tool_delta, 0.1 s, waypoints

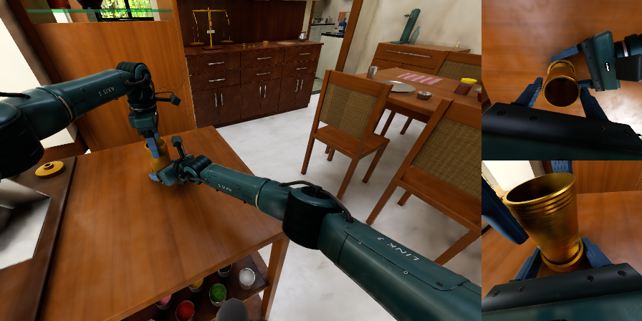R -257 428 512, -71 44 54, 60 -1 80, 76. L -260 340 515, 0 100 0, 27 0 -96, 72. Base. Camera 443, 0 61 79, 100 0 0

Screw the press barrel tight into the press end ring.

R499500500500500500490 L500500501500500448500 B500500500
